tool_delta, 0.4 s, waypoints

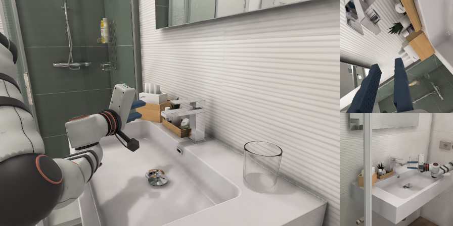R -103 195 670, 48 6 87, -34 93 12, 31. Camera 1170, 0 28 96, 100 1 0

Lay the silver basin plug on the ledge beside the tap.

R555504491501538569500
